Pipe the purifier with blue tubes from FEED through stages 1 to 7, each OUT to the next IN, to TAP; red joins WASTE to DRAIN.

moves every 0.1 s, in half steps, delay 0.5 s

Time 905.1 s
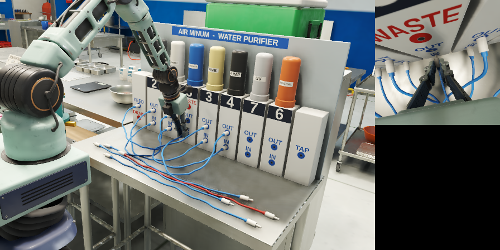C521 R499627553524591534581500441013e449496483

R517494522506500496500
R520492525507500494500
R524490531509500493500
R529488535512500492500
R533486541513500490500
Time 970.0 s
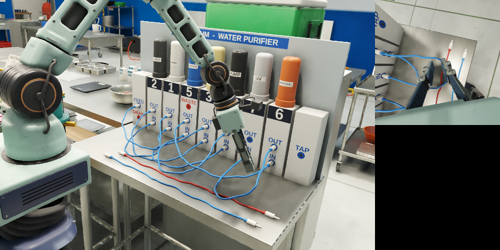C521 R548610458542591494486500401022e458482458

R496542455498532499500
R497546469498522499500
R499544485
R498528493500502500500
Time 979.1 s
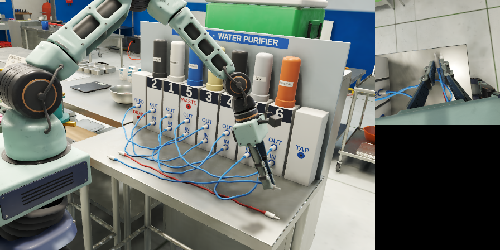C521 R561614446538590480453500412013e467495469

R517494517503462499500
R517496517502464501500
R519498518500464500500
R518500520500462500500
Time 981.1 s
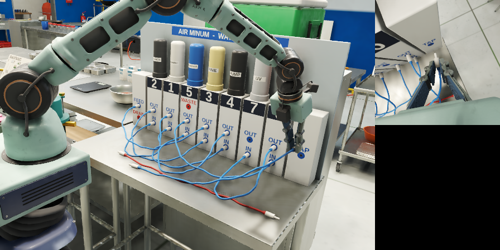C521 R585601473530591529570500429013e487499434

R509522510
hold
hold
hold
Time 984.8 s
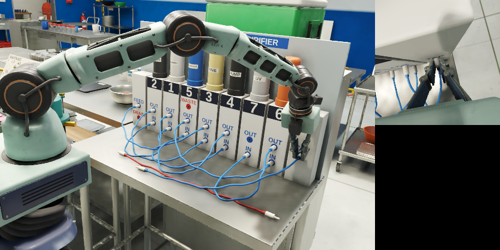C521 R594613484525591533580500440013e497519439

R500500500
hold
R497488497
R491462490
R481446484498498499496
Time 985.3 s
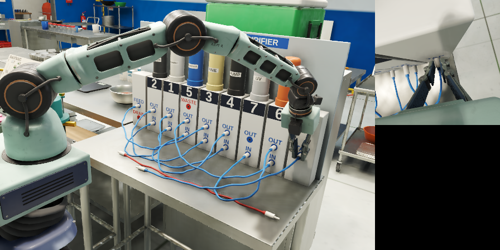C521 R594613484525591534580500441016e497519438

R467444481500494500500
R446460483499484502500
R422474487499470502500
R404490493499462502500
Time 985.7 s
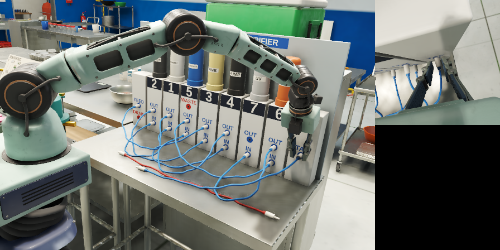C521 R594611484525591534581500441026e497518438

R398498497500462500500
R398506503499460502500e466456476
R397510511499460502500
R399514517501460503500
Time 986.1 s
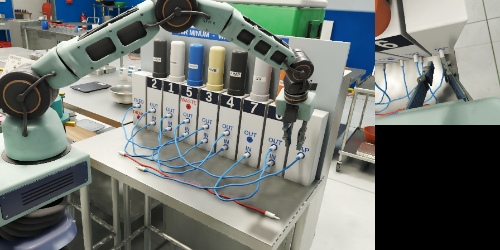C521 R585601480522591536586500448022e491506434

R398516518501460503500
R401518517499462502500
R400518519499462502500
R398518518499460502500
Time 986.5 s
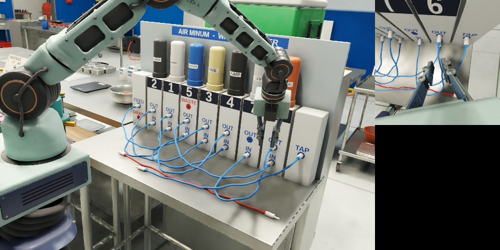C521 R563601480511591540597499475022e483494427

R401516517499460502500
R400516519499460502500
R398516520499460502500
R398516520499462502500
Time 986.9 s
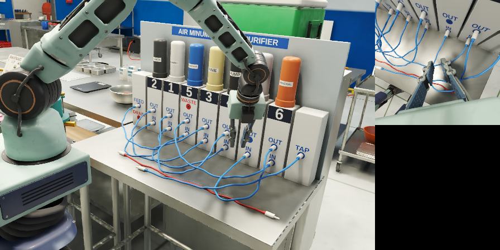C521 R541604484499591542600499504022e478488423

R400518521501462503500
R402516520499462502500
R398516518499460502500
R398518520499460502500
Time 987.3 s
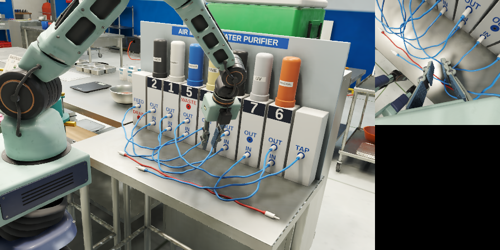C521 R519608488487591540594499533022e475485422

R400526519499460502500
R412536517500462500500
R417548515502462501500
R440552511502472501500
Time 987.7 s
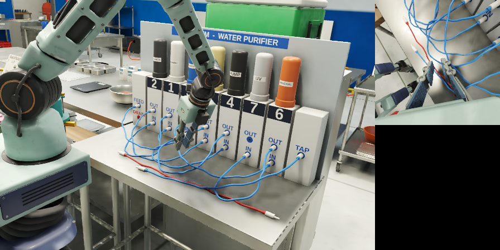C521 R497611492476591534581500558022e473483424

R466552506499484502500
R487538501
R496518500500500500500
hold
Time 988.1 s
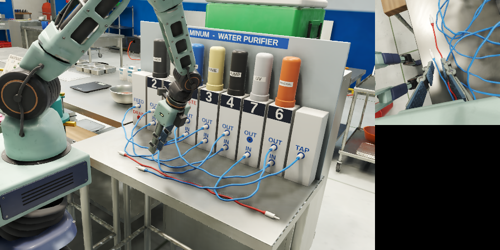C521 R476618496467591525561500579022e473484429

hold
hold
R500516500
R499532502
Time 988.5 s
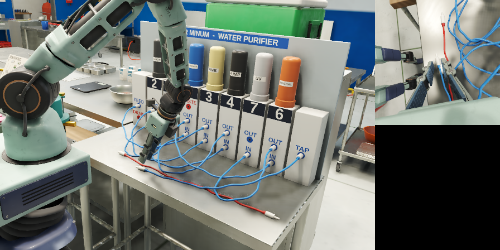C521 R469627497463590522552501585022e479490435

R497536501
R497530501502500501500
R497524501
R497520503500500500500
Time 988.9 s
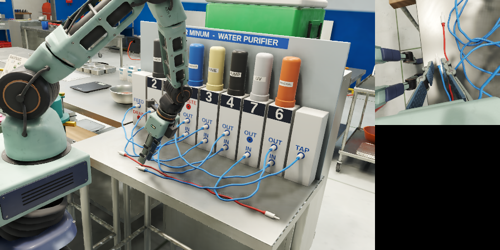C521 R469628497464591522552500585022e479490435

R497512503
hold
hold
R500500500500500500477
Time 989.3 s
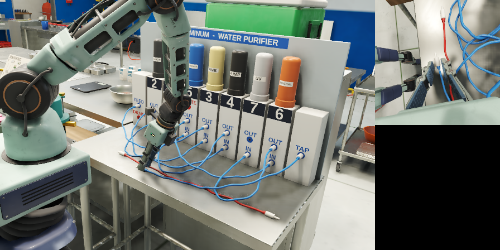C521 R468635497463590522552500585022e483495437

hold
hold
hold
hold
hold
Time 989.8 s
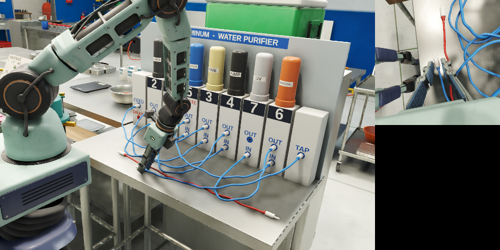C521 R468637498463590522552500585022e485498438

hold
hold
R501476498500510500500
R503450499500522500500
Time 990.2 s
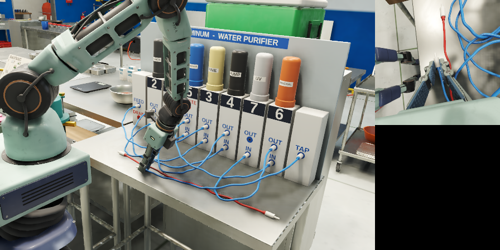C521 R468637498463590522552500585014e485498438

R509432499500530500500
R517426500500536500500e446440468
R532426500499538502500e445444470
R542430501499538502500e448452473
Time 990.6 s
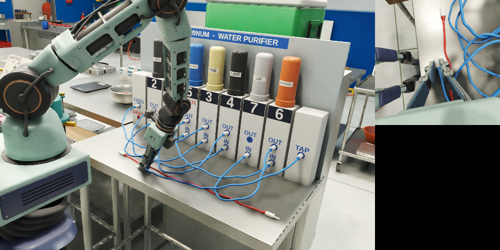C521 R468637498463590522552500585013e485498438

R550434504500538500500
R554436504500538500500
R558444505502538501500
R562452505502540501500
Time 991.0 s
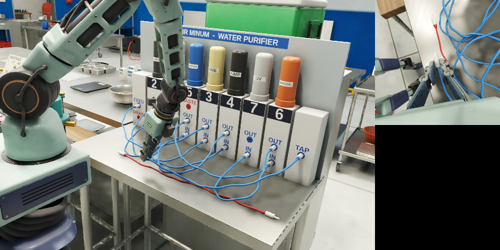C521 R470624498469591529569500572013e475486432

R567464505500538500500
R571472504498538499500
R575482506500538500500
R581488508501540498500
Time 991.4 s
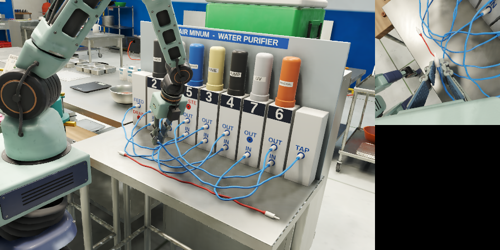C521 R481609498479591536587500550013e464477427

R583496507501540498500
R583498507500540500500
R584500505498538499500
R586500505499538497500
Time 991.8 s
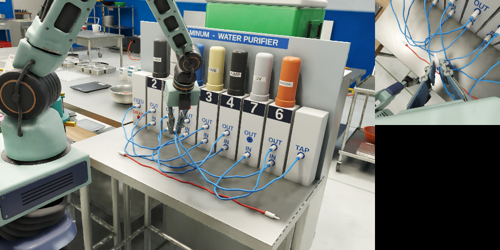C521 R495600499489591541597501523013e459474427

R583502507501538498500
R583502507501538498500
R585506507499540497500
R584508509499540497500
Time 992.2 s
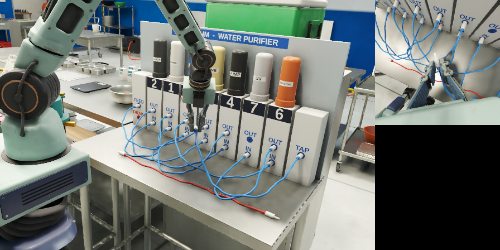C521 R513599501502590543600501493013e462475429

R573514511501536498500
R562518511501532498500
R547528512500520500500
R535536516498508499500
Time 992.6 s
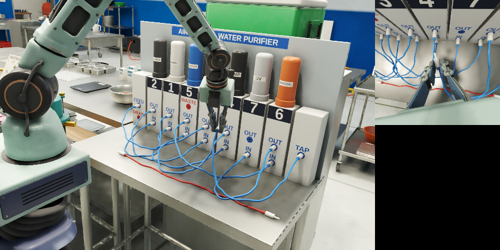C521 R531599502514591540594501466013e466479435

R526542516
R517538517501500498500
R506522511
hold
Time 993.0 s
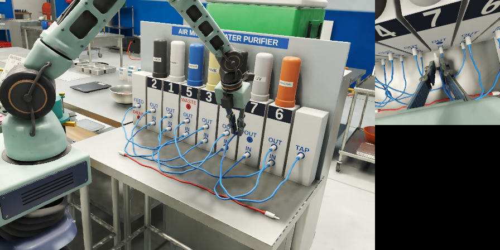C521 R547602504524591535581501442013e470485445

hold
R500500500
hold
R504504501
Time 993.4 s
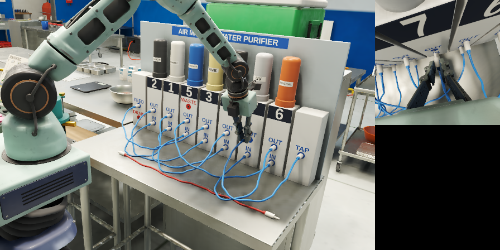C521 R553611508525591533579500439013e476492450

R505506504
R507506505
R504506506
R502504505
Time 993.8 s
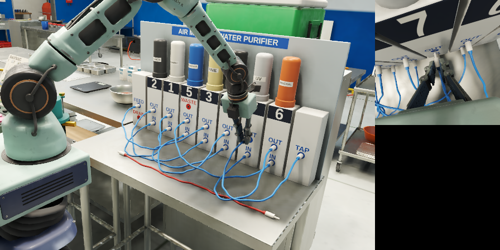C521 R553612508526591533579500439013e476492450

R504502506
R506500507
R506498507
R505498508501500498500
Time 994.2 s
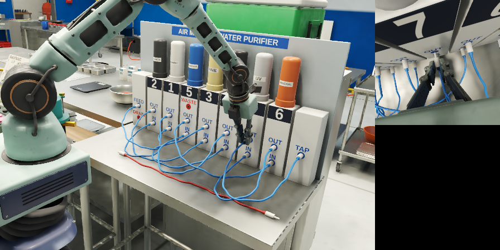C521 R554613509526591533579500439013e477493450

R505498508
R506498511
R509498514503500499500
hold
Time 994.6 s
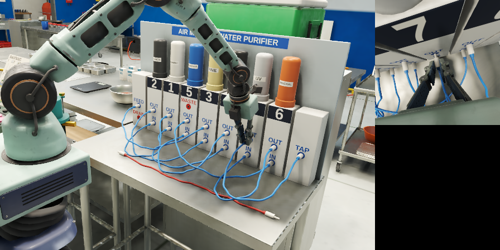C521 R555613510526591533579500439013e478495451

hold
R508496514503500497500
R511496521504500495500
R515494527507500494500
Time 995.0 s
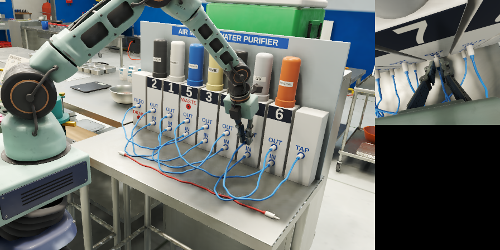C521 R556613510526591533579500439013e478495452

R519492533507498492500
R522490538507498492500
R520490538509498493500
R522490538
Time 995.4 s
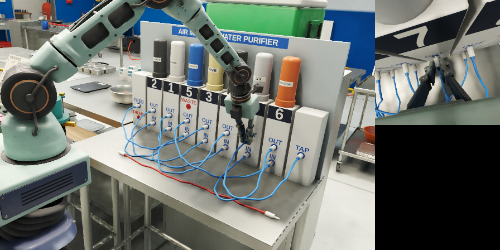C521 R556613511526591533579500439013e478496452

hold
R516492530505500493500
R510494519503502497500
R503498508501502498500
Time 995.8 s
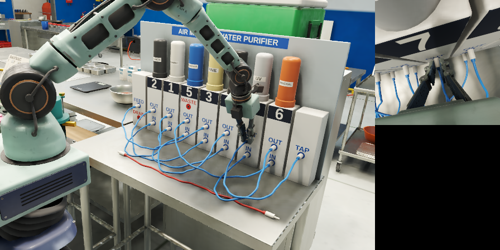C521 R557613512526590534579500439013e478497453

R499498497500500500500
R497500497
hold
hold
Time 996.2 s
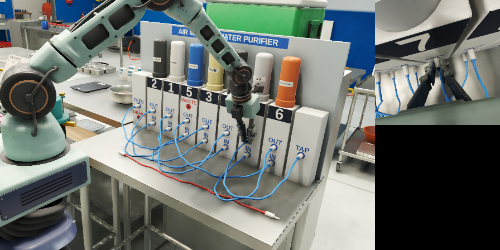C521 R557613512526591534579500439013e479497453

R498500499500500500513
R498496499
R494476493
R490454487500500500503
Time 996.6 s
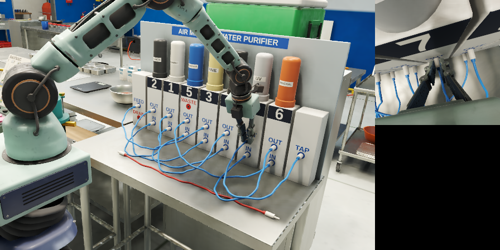C521 R557613512526591533579500439013e478496453

R477446482500496500500
R463452484502492501500
R443468486504482501500
R425482488504470501500
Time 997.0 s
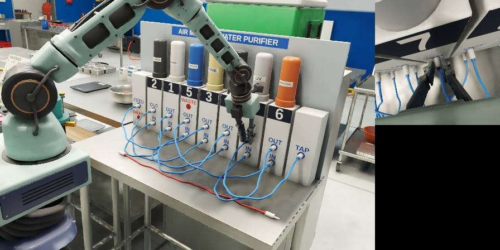C521 R557612512526591533579500439025e478496453

R413494492506464502500
R409500497506462502500
R406506504506462502500
R408510511506464502500
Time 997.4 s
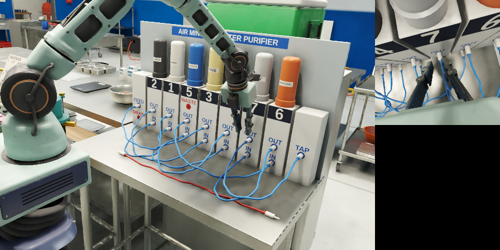C521 R551602509525590536582500442023e472488448

R411516515506464502500e501498475
R410516516506464502500
R409516518506462502500
R410516516506462502500
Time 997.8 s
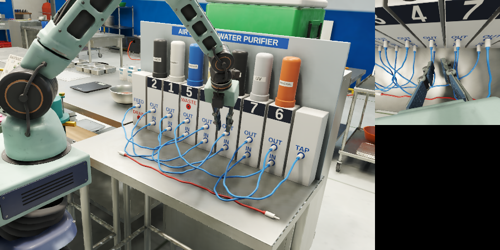C521 R534600507516589543593502462022e469481437

R410518516506462502500
R409518518506464502500
R411516519506464502500
R411516519506464502500
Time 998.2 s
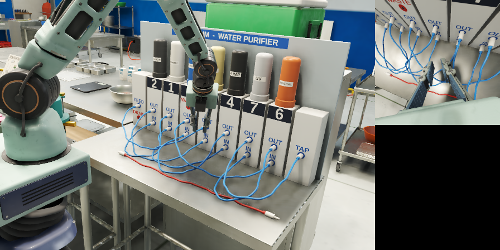C521 R514603510503587549599503488022e468480430

R409516518506464502500
R409516518506464502500
R411518519506464502500
R413520520506464502500
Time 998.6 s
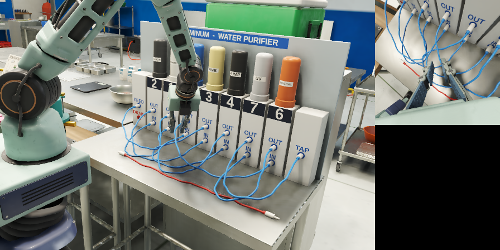C521 R492607514487585552598504519022e471482427

R415526519506464502500
R418534518506464502500
R430546514506466502500
R443552510506468500500
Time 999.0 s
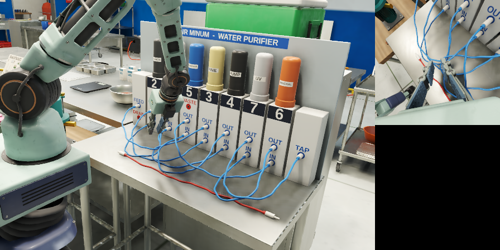C521 R473610519472582549589503545022e475485428

R464552505504480501500
R481546504502492501500
R496526500
R498508499
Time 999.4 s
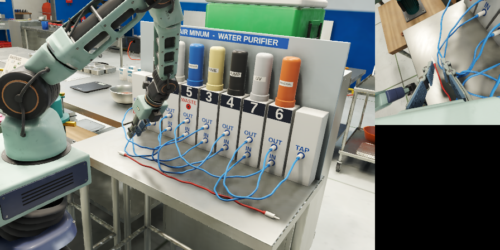C521 R454617522458580543574502568022e481492434

hold
hold
R492510510
R479518520
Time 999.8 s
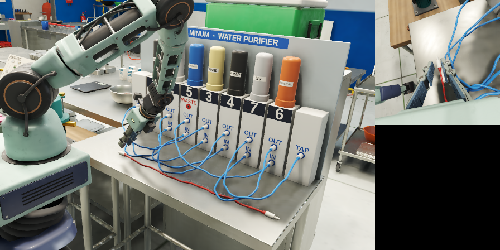C521 R448626524453579540564500576022e488503440

R473524524
R474522522
R478522519
R482522514
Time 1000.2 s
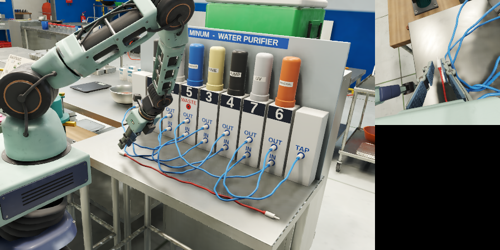C521 R447628524453579540565500576022e488504441

R488522508
R496518505502502501500
R497512501
R500504500500500500500
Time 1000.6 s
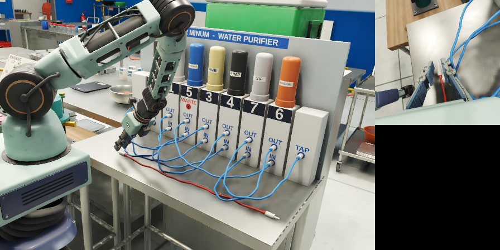C521 R442633529453579540565500576022e489508447

R509502493
R517500485
R523502479
R522500481e502494484
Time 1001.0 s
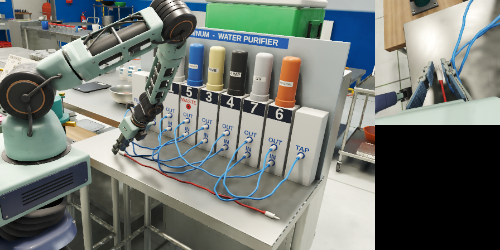C521 R440637530453578541565500576022e490512450

R522500483e501492486
R522500483e501492486
R513500488e502498490
hold
